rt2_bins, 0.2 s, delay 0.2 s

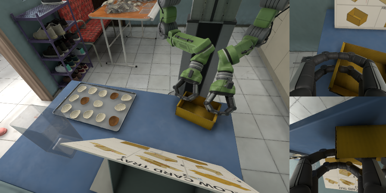R 437 -100 51, 71 -23 -66, 31 95 1, 2, tips 18 -9 129, 18 9 130, -18 5 129, -18 -6 129. L 491 51 49, 76 -2 -66, -2 -100 1, 0, tips 19 6 128, 18 -5 128, -18 -11 130, -18 9 128. Base. Camera 901 -127 555, -65 -21 -73, -26 96 -5

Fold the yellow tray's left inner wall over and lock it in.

0 128 128 131 128 128 128 244 128 127 128 128 131 128 128 130 128 128 125 128 128 128 133 128 128 128 42 128 158 132 128 92 131 128 93 131 128 161 131 128 128 128
